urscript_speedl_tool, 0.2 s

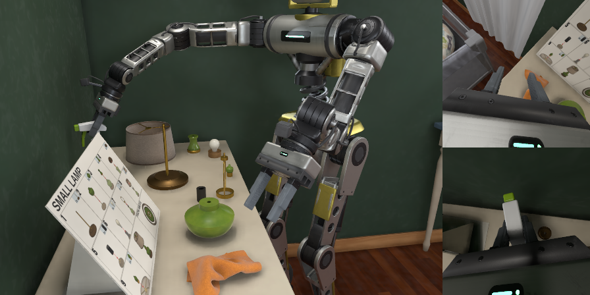R -423 351 1139, -49 84 -24, -45 0 89, 25. L 68 345 610, -53 73 -42, -62 0 78, 50. Base. Camera 570, -1 34 94, 100 2 0

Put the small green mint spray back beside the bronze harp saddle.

speedl(in_tool([-0.017, -0.001, 0.025, 0.00, 0.00, 0.00]), a=5) # right
rq_move(223) # right
speedl(in_tool([0.000, 0.000, 0.000, 0.00, 0.00, 0.00]), a=5) # left
rq_move(138) # left
set_base([0.000, 0.000, 0.00])
